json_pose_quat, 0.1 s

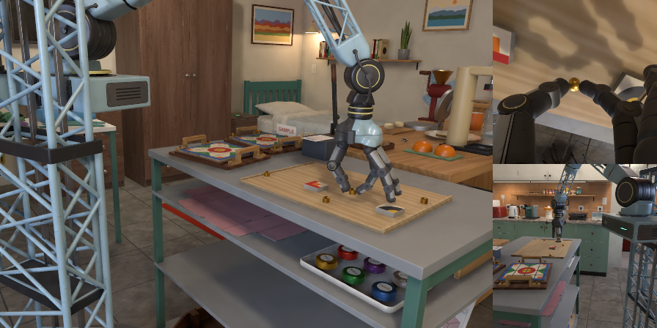R 353 -639 56, 0 -1 -100, -1 -100 1, 14, tips 0 -21 175, 30 102 173, 0 16 177, -30 100 173. Camera -655 -899 373, 84 48 -26, 50 -86 3
{"arm": {"position": [0.353, -0.639, 0.056], "rotation": [0.004, 1.000, -0.007, 0.002], "gripper": 0.014, "thumb": [0.000, -0.021, 0.175], "index": [0.030, 0.102, 0.173], "middle": [0.000, 0.016, 0.177], "ring": [-0.030, 0.100, 0.173]}}

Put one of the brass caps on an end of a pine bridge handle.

{"arm": {"position": [0.367, -0.591, 0.067], "rotation": [0.003, 1.000, -0.014, 0.002], "gripper": 0.000, "thumb": [0.000, -0.018, 0.174], "middle": [0.000, 0.010, 0.175]}}
